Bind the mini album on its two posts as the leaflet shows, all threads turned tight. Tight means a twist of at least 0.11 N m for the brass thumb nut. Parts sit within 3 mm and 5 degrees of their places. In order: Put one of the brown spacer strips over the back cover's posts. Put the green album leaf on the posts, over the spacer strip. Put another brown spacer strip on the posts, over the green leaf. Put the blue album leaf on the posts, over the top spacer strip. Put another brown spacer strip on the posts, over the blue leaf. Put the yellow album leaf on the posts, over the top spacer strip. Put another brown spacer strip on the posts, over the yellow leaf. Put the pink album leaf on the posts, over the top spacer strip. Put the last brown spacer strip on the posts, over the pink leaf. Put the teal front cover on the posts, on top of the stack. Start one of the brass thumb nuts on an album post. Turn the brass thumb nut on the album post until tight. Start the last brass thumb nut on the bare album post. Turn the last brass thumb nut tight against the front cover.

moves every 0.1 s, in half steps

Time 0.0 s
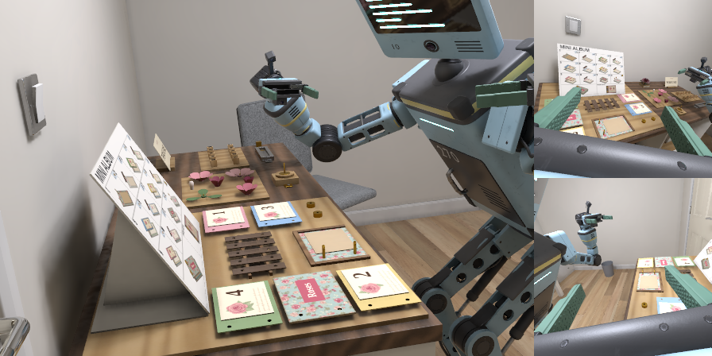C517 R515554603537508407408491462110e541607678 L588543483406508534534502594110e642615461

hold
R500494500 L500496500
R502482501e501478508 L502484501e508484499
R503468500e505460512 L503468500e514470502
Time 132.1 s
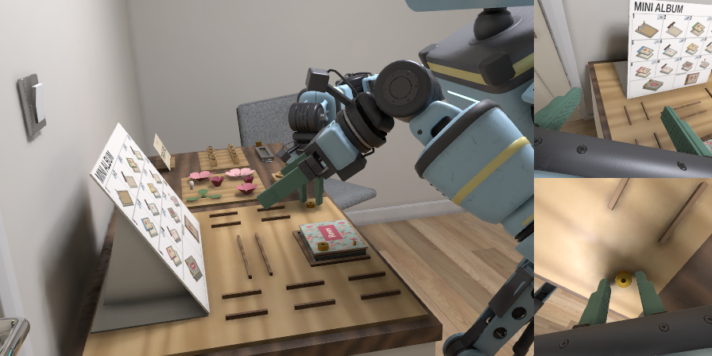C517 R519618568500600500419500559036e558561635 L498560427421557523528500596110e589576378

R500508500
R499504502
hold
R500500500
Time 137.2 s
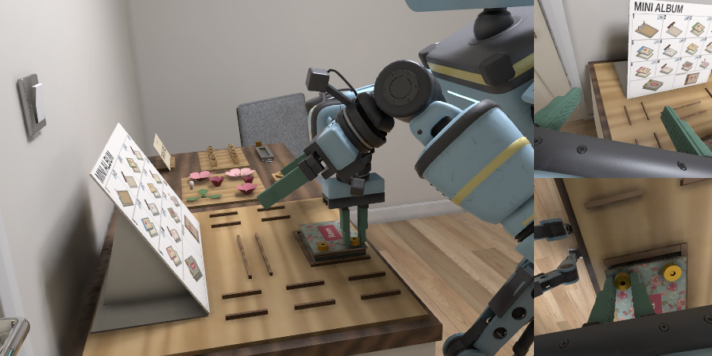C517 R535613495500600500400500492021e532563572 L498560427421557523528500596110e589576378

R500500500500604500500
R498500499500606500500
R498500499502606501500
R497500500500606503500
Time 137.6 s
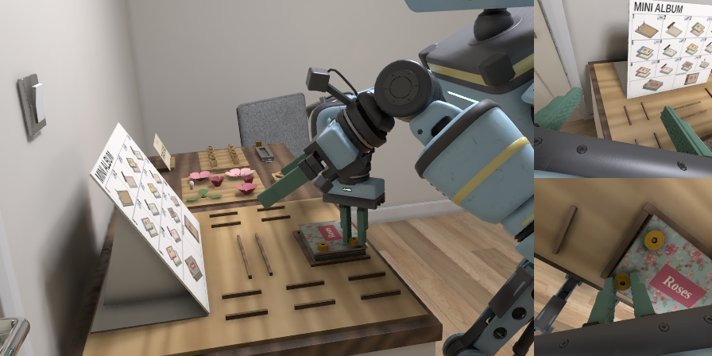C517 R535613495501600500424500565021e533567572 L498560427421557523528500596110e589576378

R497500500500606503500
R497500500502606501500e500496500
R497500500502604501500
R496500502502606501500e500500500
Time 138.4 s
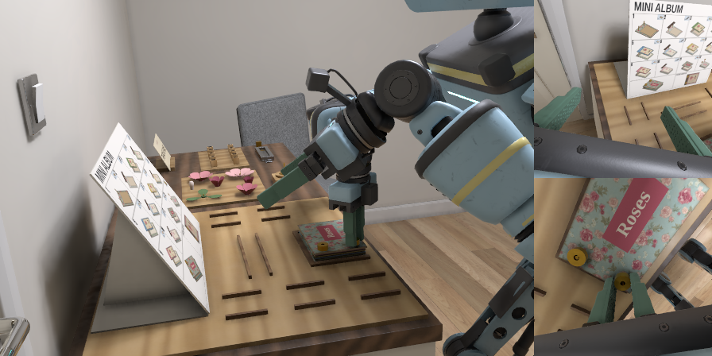C517 R535613495500600500567500574021e533568572 L498560427421557523528500596110e589576378

R499500502502598501500
R499500502500560500500
R499500502500522500500
hold
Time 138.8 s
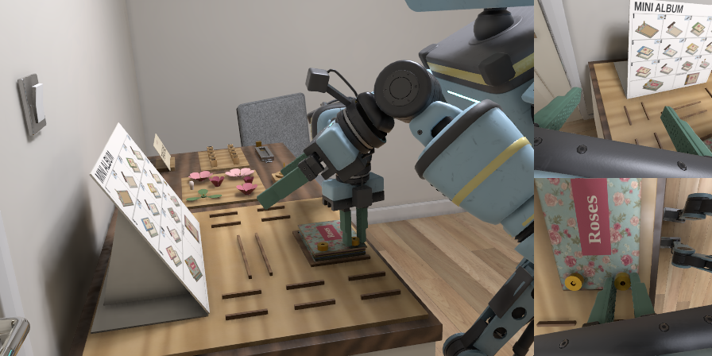C517 R535613495500600500594500535021e534570572 L498560427421557523528500596110e589576378

hold
R499500502502498501510
hold
hold
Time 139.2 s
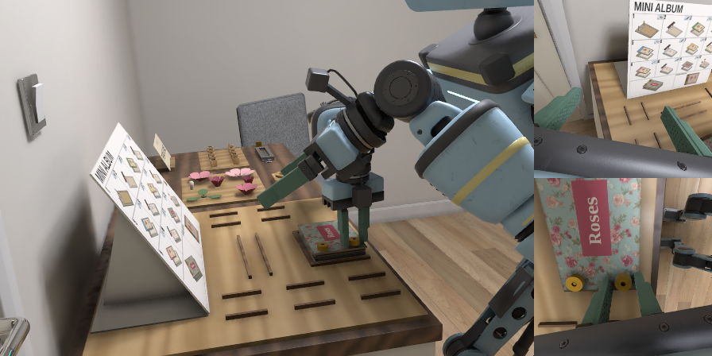C517 R535613495500600500594500535031e533569571 L498560427421557523528500596110e589576378

hold
R500500500500492500500
R500500500498454499500
R500500500500414497500
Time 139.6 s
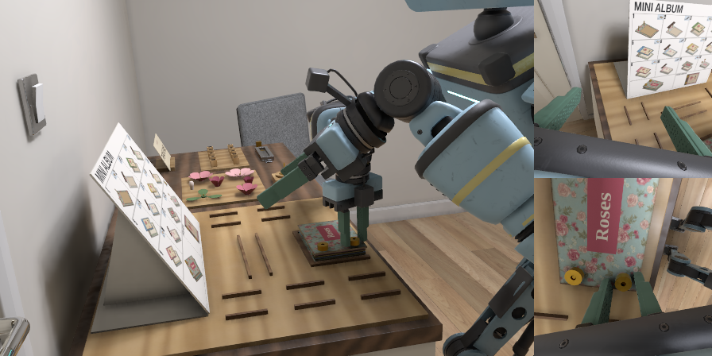C517 R535613495500600500583500556031e533569572 L498560427421557523528500596110e589576378

R500500500501394498500
R500498500500390500500
R500500500498390499500
R500500500498390499500
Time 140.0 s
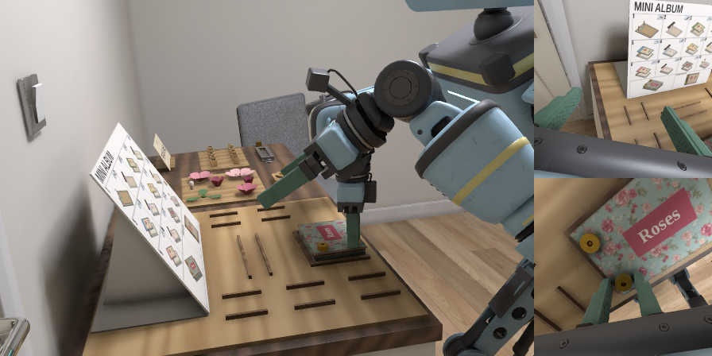C517 R535613495500600500515500599031e532565572 L498560427421557523528500596110e589576378

R500500500500390500500
R500500500500390500500
R500500500500390497500
R500500500500390497500
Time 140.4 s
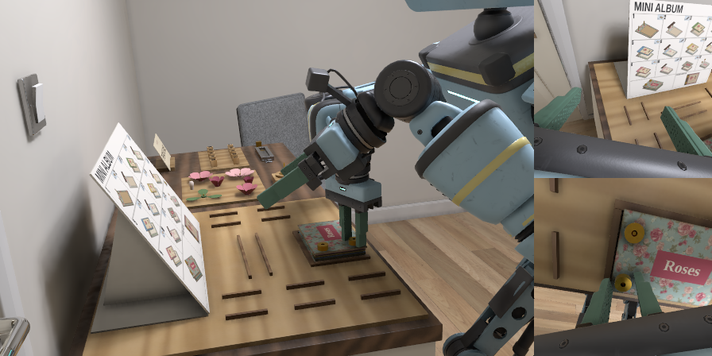C517 R535613495501600501437500578031e532562572 L498560427421557523528500596110e589576378

R500500500498390499500
R500500500500390500500
R500500500500390500500
R500500500498388499500
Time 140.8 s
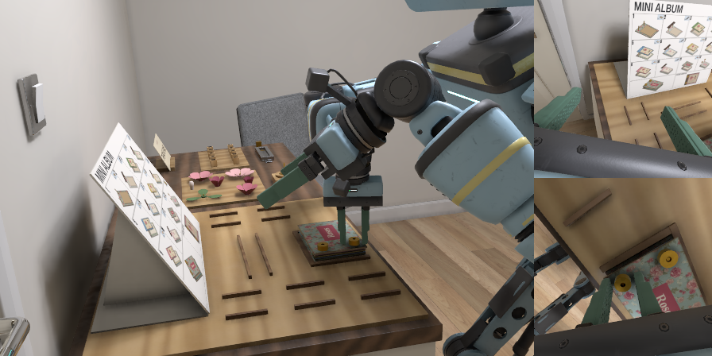C517 R535613495500600500400500506031e531559572 L498560427421557523528500596110e589576378

R500498500498390499500
R500498500500390500500
R500500500500390500500
R500502500500390497500
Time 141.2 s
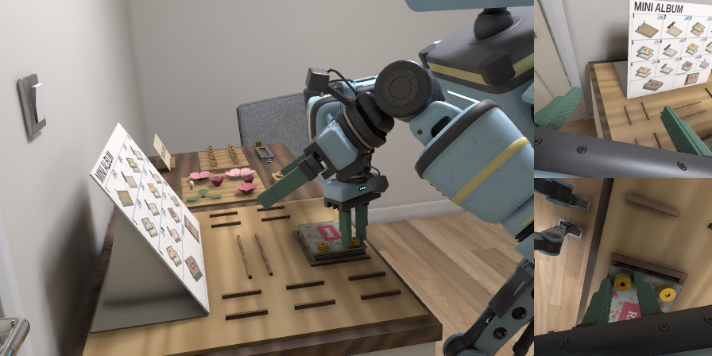C517 R535613495500600500429500430031e531557572 L498560427421557523528500596110e589576378

R500500500500392497500
R500500500500390500500
R500500500500390500500
R500500500500388500500
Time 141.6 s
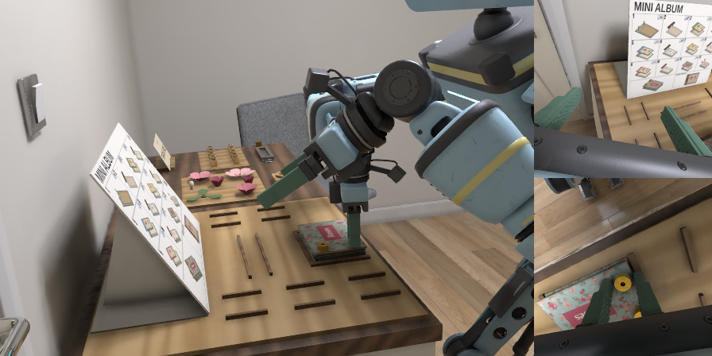C517 R535613495500600500504500400031e531555572 L498560427421557523528500596110e589576378

R500500500500392500500
R500500500501390498500
R500500500500388497500
R500500500500390497500
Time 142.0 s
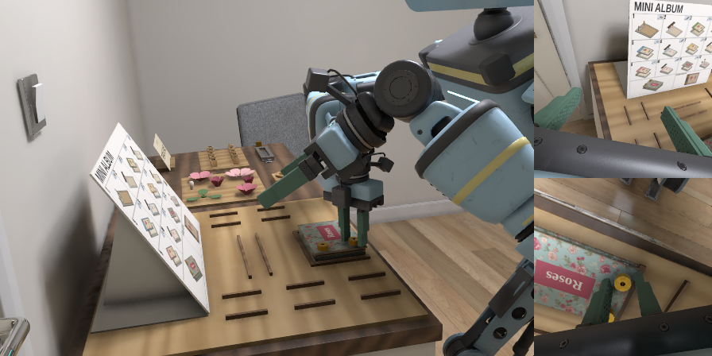C517 R535613495500600500576500436031e531554572 L498560427421557523528500596110e589576378

R500500500500390500500
R500500500500398500500
R500500500500436500500
hold
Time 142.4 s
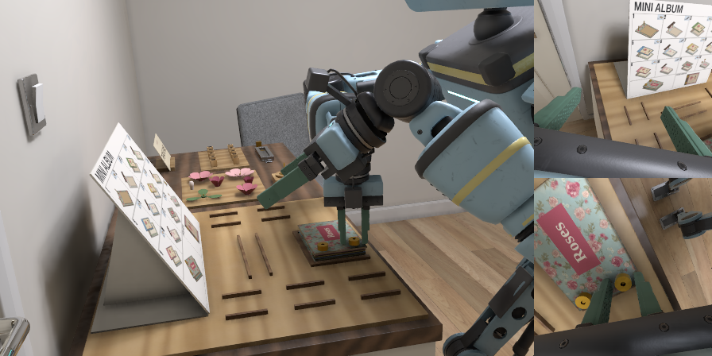C517 R535613495500600500599500489031e530553572 L498560427421557523528500596110e589576378

hold
R500500500500500500469
hold
hold
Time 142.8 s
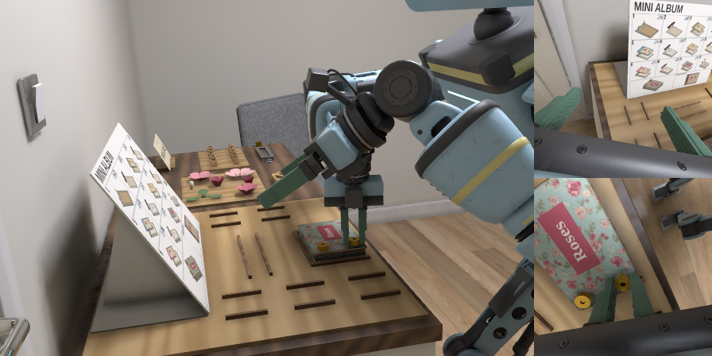C517 R535613495500600500599500490020e530553572 L498560427421557523528500596110e589576378

hold
R500500500500508500500
R500500500500546500500
R500500500500588500500e500498500
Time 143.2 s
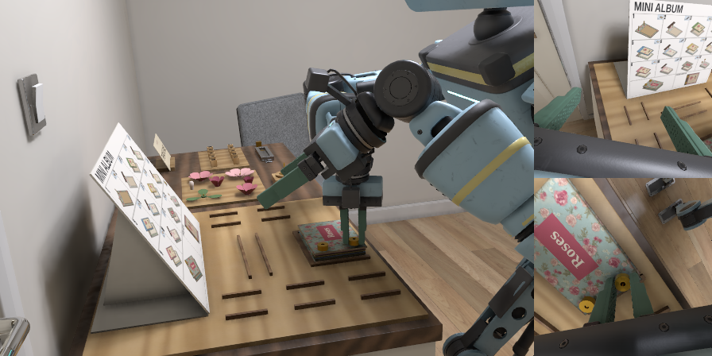C517 R535613495500600500594500466019e530553572 L498560427421557523528500596110e589576378

R500500500500606500500
R500500500502610501500
R500500500502610501500
R500500500500610503500
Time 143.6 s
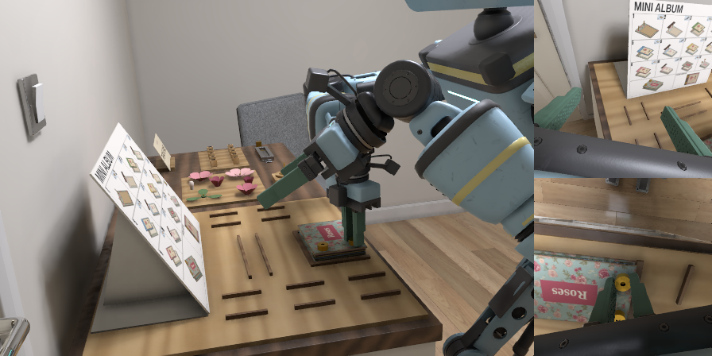C517 R535613495500600500539500408019e531554572 L498560427421557523528500596110e589576378

R500500500500610503500
R500500500500610500500
R500500500500612500500
R500500500502610501500
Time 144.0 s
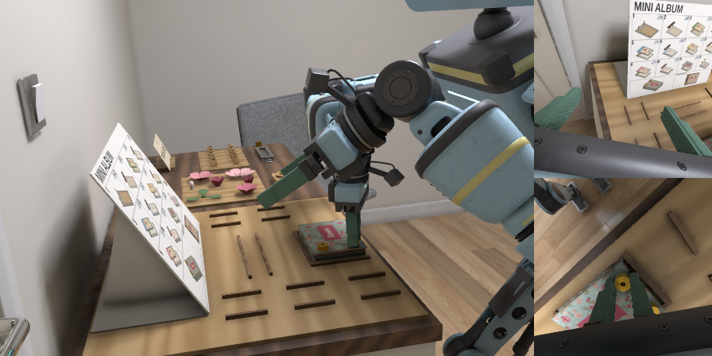C517 R535613495500600500458500409019e531556572 L498560427421557523528500596110e589576378

R500500500502610501500
R500500500502612501500e500502500
R500500500500612503500
R500500500500610503500
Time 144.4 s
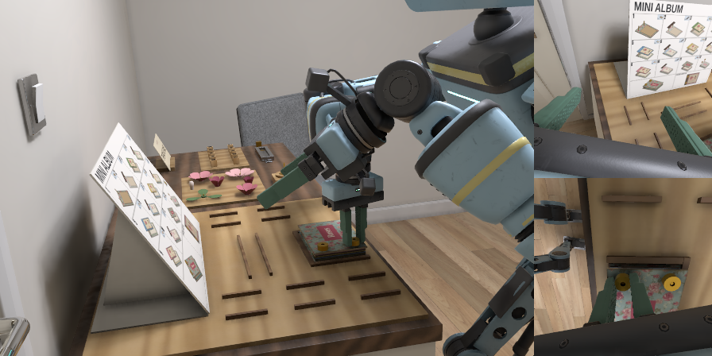C517 R535613495500600501404500471019e531557572 L498560427421557523528500596110e589576378

R500500500499610502500
R500500500499610502500
R500500500502610501500
R500500500502610501500
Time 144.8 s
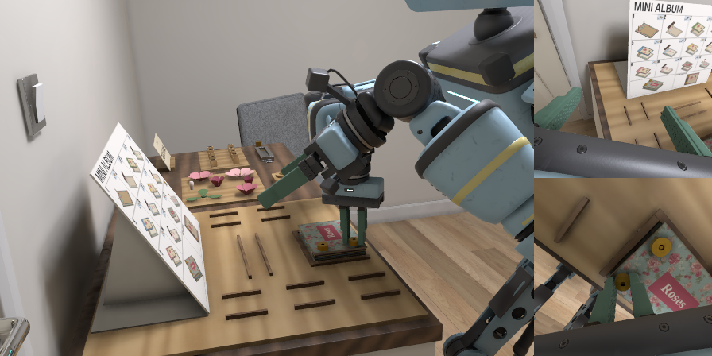C517 R535613495500600501414500551019e531560572 L498560427421557523528500596110e589576378

R500500500502610501500
R500500500500610503500
R500500500500610503500
R500500500502610501500e501508498
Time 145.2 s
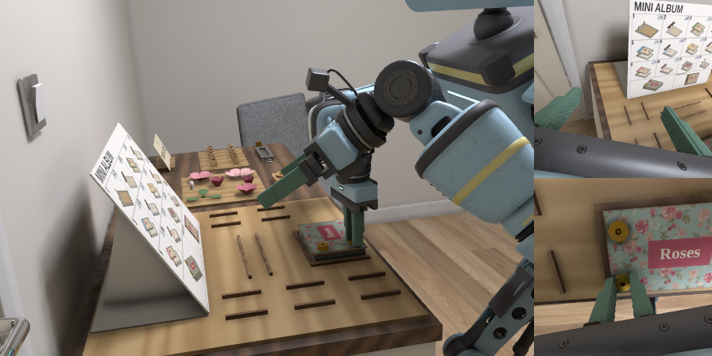C517 R535613495500600500479500598019e532563572 L498560427421557523528500596110e589576378

R500500500500610500500
R500500500502612501500
R500500500502610501500
R500500500502610501500
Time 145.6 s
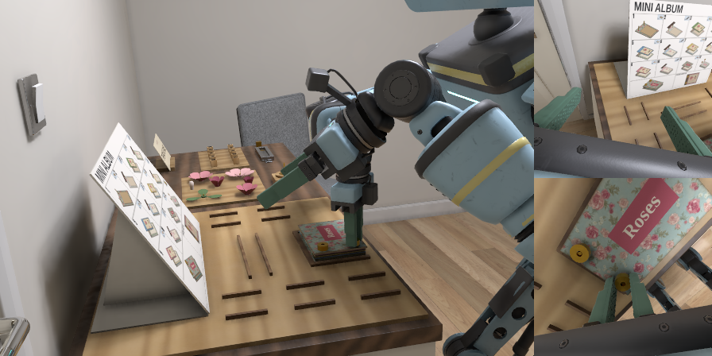C517 R535613495500600500559500581019e533566572 L498560427421557523528500596110e589576378

R500500500500610500500
R500500500500602500500
R500500500502564501500
R500500500500522500500
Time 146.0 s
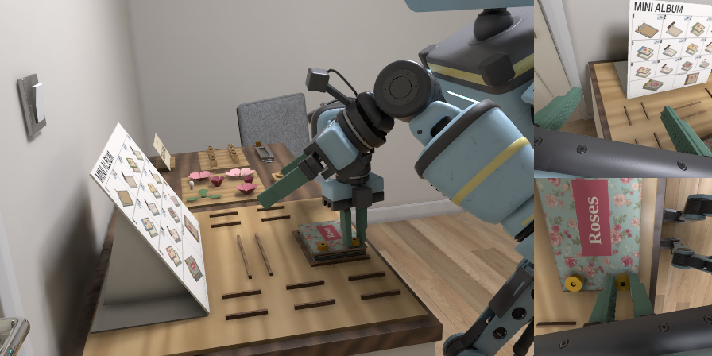C517 R535613495500600501594500535019e533570571 L498560427421557523528500596110e589576378

R500500500500504500500
hold
R500500500500500500511
hold
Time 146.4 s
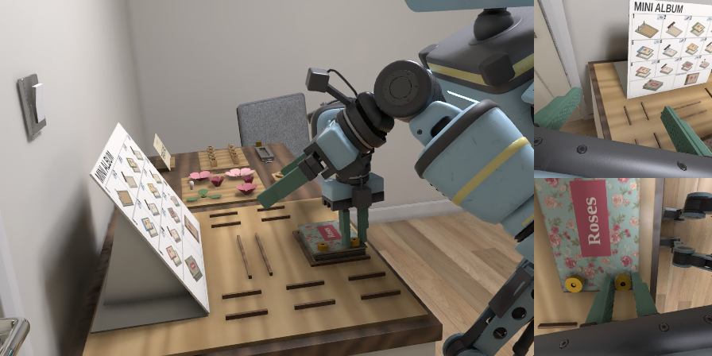C517 R535613495500600500594500534030e534570571 L498560427421557523528500596110e589576378

hold
hold
R499500502500492500500
R499500502500454500500
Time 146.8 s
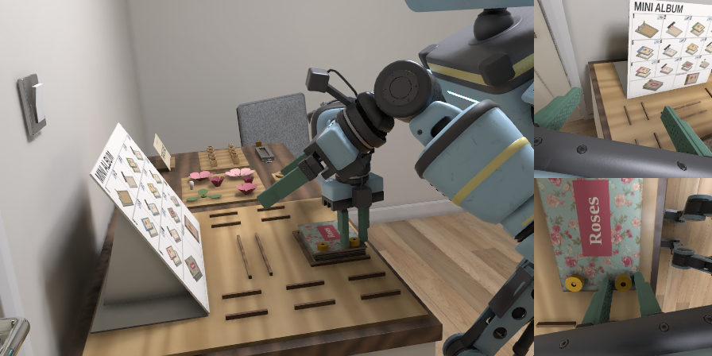C517 R535613495500600500591500541030e533570572 L498560427421557523528500596110e589576378

R500500500500414500500
R501500498498394499500
R500500500498390499500
R500500500500390500500
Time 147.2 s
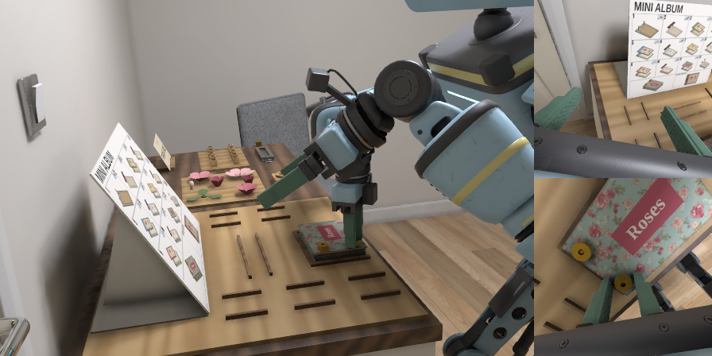C517 R535613495500600500536500593030e533566572 L498560427421557523528500596110e589576378

R500498500500390500500
R500500500501388498500
R500500500500390497500
R500500500498392499500
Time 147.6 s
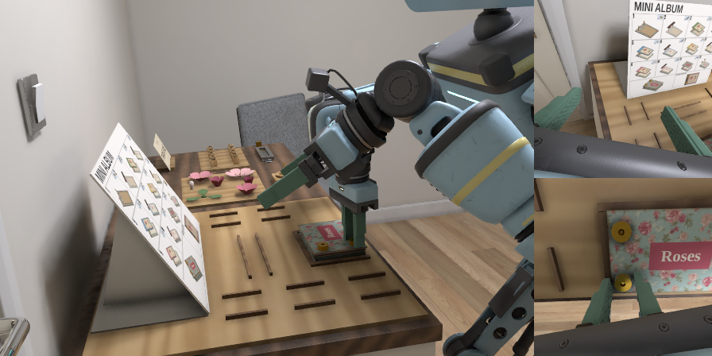C517 R535613495500600501456500590030e532563572 L498560427421557523528500596110e589576378

R500500500498390499500
R500500500500390500500
R500500500500390500500
R500500500498388499500
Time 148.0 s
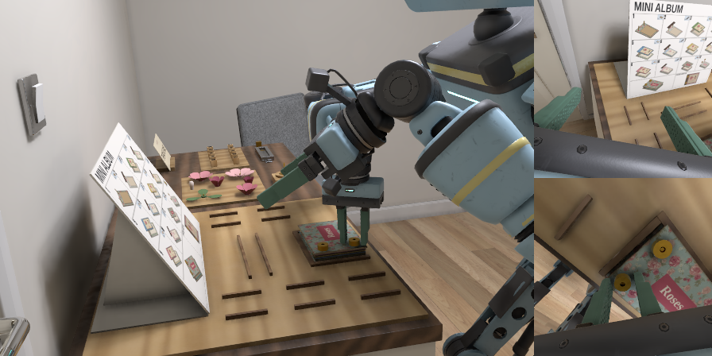C517 R535613495500600501404500527030e531560572 L498560427421557523528500596110e589576378

R500500500498388499500
R500500500500390500500
R500500500501390498500
R500500500501390498500
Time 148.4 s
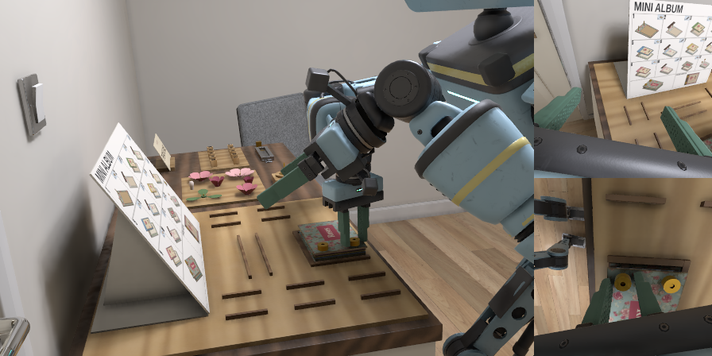C517 R535613495500600501415500448030e531558572 L498560427421557523528500596110e589576378

R500500500498388499500
R500498500498388499500
R500498500500390500500
R500500500501390498500
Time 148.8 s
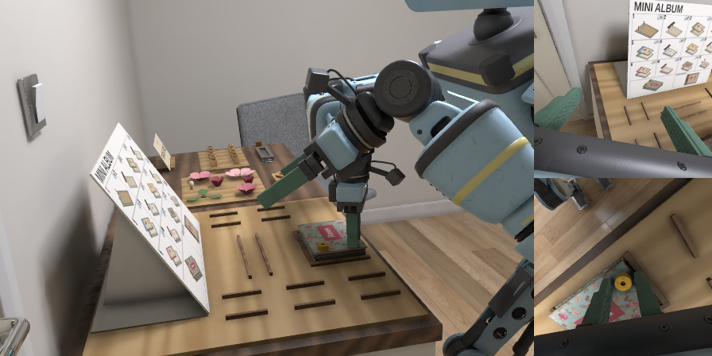C517 R535613495500600500482500402030e531556572 L498560427421557523528500596110e589576378

R500502500501392498500
R500500500498390499500
R500500500498390499500
R500500500500390500500
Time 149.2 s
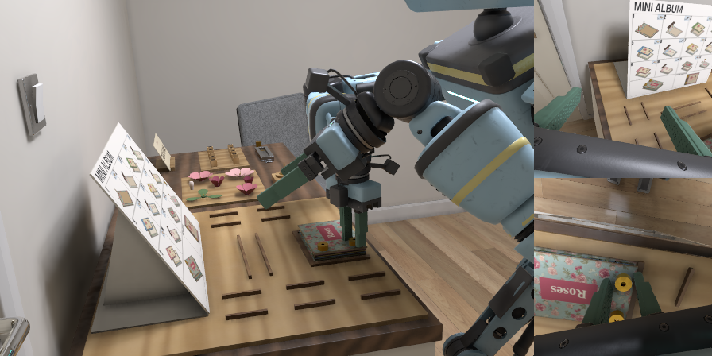C517 R535613495500600500560500420030e531554572 L498560427421557523528500596110e589576378

R500500500501390498500
R500500500501390498500e500486497
R500500500498398499500
R500500500500434500500
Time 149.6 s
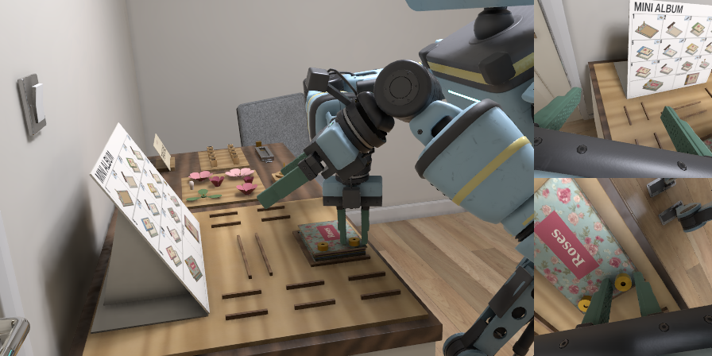C517 R535613495500600500599500484030e530552572 L498560427421557523528500596110e589576378

R500500500500476500500
hold
R500500500500500500469
hold
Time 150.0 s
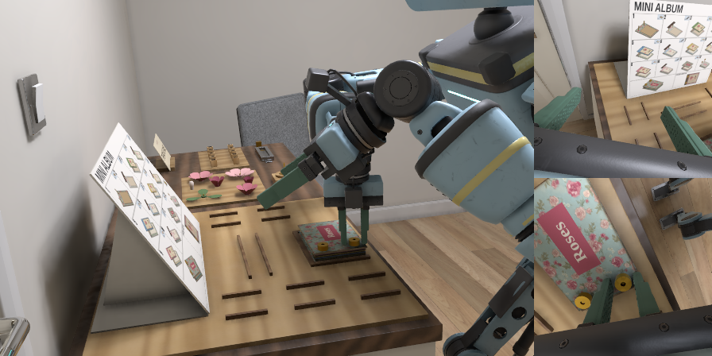C517 R535613495500600500599500489022e530552572 L498560427421557523528500596110e589576378

hold
hold
R500500500500508500500
R500500500500548500500
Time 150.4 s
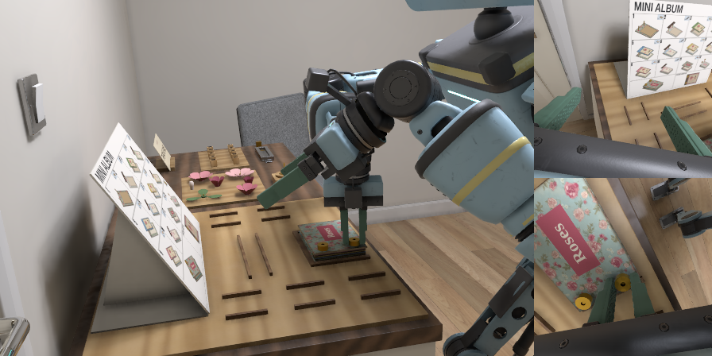C517 R535613495500600500598500482021e530552572 L498560427421557523528500596110e589576378

R500500500500588500500
R500500500502606501500
R500500500502610501500
R500500500500610503500
